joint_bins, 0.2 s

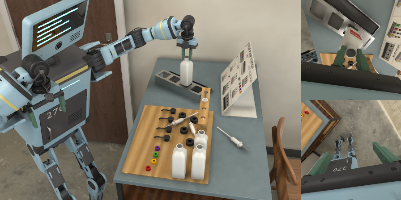R joints 133 41 -68 113 127 -115 85, 317 -181 433, 0 0 -100, 0 -100 0, 110. L joints 130 100 -90 76 -100 111 -96, 252 737 250, 1 -1 -100, 94 35 1, 28. Torso joints 482. Base. Camera 1220 -583 1172, -56 58 -60, 74 67 -4

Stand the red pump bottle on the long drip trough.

128 128 128 128 128 128 128 255 126 128 129 124 126 127 118 1 128 128 128 128
